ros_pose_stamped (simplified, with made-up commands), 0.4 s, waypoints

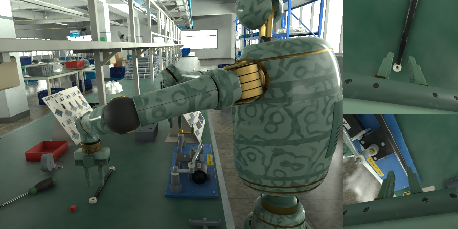R 412 43 183, 3 -14 -99, 95 30 -1, 27. L 530 381 48, -1 0 -100, -86 -52 1, 32. Base. Camera -192 929 500, 56 -79 -25, -82 -57 -4
right_pose: {position: {x: 0.4117, y: 0.0427, z: 0.1831}, orientation: {x: 0.588, y: 0.806, z: -0.046, w: 0.055}}
right_gripper: {position: 0.0271}
left_pose: {position: {x: 0.5300, y: 0.3808, z: 0.0476}, orientation: {x: 0.871, y: -0.491, z: -0.006, w: 0.001}}
left_gripper: {position: 0.0325}
base: {forward: 0.0000, left: 0.0000, turn_left: 0.000}

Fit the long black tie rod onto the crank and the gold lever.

right_pose: {position: {x: 0.4122, y: 0.0427, z: 0.1828}, orientation: {x: 0.588, y: 0.806, z: -0.046, w: 0.055}}
left_pose: {position: {x: 0.5335, y: 0.3728, z: 0.0118}, orientation: {x: 0.871, y: -0.492, z: -0.005, w: 0.000}}
base: {forward: 0.0000, left: 0.0002, turn_left: 0.000}
